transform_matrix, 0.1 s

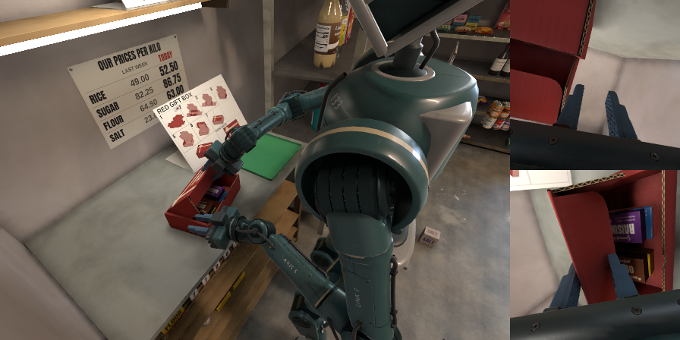R 489 50 156, 64 7 -76, -76 -9 -65, 36. L 426 220 121, 96 12 -24, -13 99 -3, 30. Base. Camera 51 514 698, 37 -65 -66, -89 -46 -5
right matrix: 0.115 -0.757 0.643 0.489 -0.993 -0.090 0.071 0.050 0.004 -0.647 -0.762 0.156; gripper: 0.036
left matrix: -0.237 -0.129 0.963 0.426 -0.057 0.991 0.119 0.220 -0.970 -0.027 -0.242 0.121; gripper: 0.030
base: 0.000 0.000 0.000

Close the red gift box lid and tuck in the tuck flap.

right matrix: 0.124 -0.755 0.643 0.485 -0.992 -0.096 0.078 0.049 0.003 -0.648 -0.761 0.153; gripper: 0.035
left matrix: -0.399 -0.128 0.908 0.436 -0.067 0.992 0.110 0.246 -0.915 -0.017 -0.404 0.132
